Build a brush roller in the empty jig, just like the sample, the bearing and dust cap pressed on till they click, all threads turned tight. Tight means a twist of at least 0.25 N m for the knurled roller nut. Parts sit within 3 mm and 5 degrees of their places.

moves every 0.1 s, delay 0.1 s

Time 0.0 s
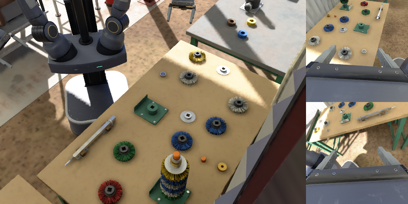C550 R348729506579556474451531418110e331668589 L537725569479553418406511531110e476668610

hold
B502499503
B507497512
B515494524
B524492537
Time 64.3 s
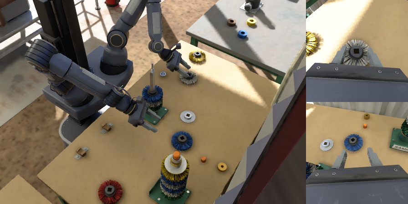C550 R509760432578560482477500403055e403675449 L553781533576562482477500403056e502681589

L504511499
L501506500
hold
hold
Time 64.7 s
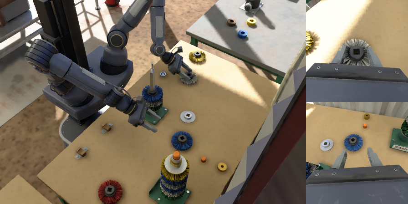C550 R509760432578560482477500403055e403675449 L555785532576562482476500403056e508685588

L499499500500500500470
hold
hold
hold
hold
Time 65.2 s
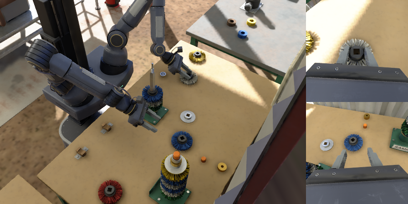C550 R509760432578560482477500403055e403675449 L555785532576562482477500403037e508685588

hold
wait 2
L499489500
L498478499
L496463497500502500500
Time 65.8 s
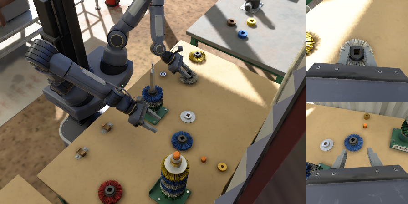C550 R509760432578560482477500403055e403675449 L555783532576562482477500403036e507684588

L494453494500503500500
L492446491500504500500
L489444487500506500500
L487444485500507500500
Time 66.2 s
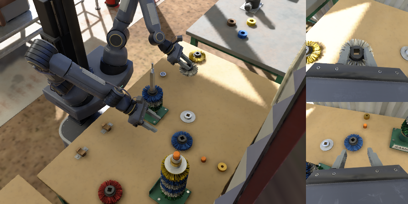C550 R509760432578560482477500403055e403675449 L552764530575562478472500404036e486673592

L486444483500507500500
L485447482500507500500
L483447480500507500500
L480448478500507500500
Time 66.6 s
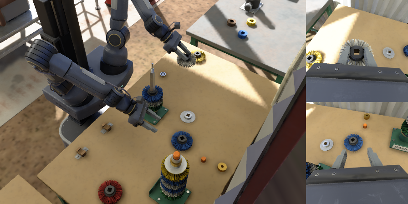C550 R509760432578560482477501403055e403675449 L546741522573562471463500407036e466669596

L478449476500508500500
L477453475500508500500
L475455473500508500500
L472457469500508500500
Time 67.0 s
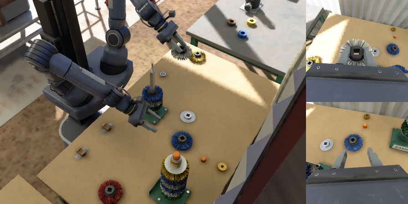C550 R509760432578560482477501403055e403675449 L537720512569562463453500412036e459670600

L470460467500508500500
L468465464499508500500
L466470462499508500500
L464476460500508500500
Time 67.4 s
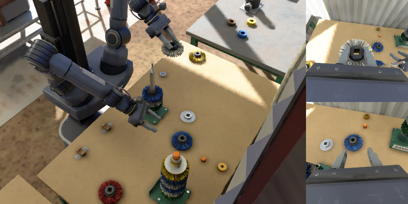C550 R509760432578560482477500403055e403675449 L525705498564562455443500418036e464670600

L463481458500507500500
L464487459500507500500
L466491462499506500500
L473495470499505499500e527503470
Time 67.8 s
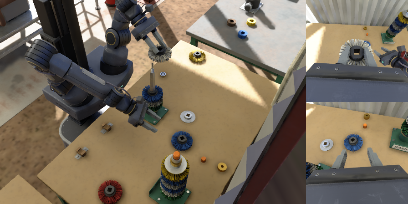C550 R509761432578560482477500403055e403675449 L510698481559563449435500424036e479670590

L481498480
L491500491500502500500
hold
hold
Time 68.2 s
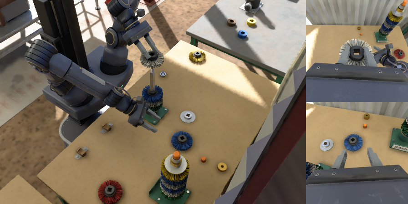C550 R509760432578560482477501403055e403675449 L503697473558562447432500427036e487671580

L499499501
L499501501
L500509501
L501519501
L501529501
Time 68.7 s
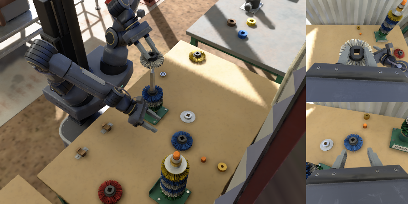C550 R509760432578560482477501403055e403675449 L503699473557562447432500427036e486671581

L500534501
L500532501
L499526501
L499525501
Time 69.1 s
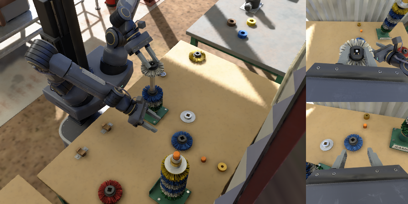C550 R509760432578560482477501403055e403675449 L504712473558562447432500427036e487671581

L500530501
L499541501
L499548501
L499544501
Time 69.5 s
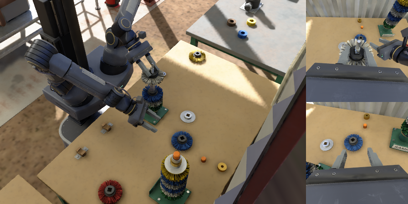C550 R509760432578560482477501403055e403675449 L504725473557562447432500427036e489672579

L499536501
L499524501
L499516501500500500519e510504490
L499508501e507503494
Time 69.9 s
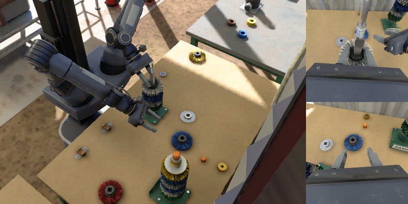C550 R509760432578560482477501403055e403675449 L504741473557562447432500427036e493673573

hold
hold
hold
hold
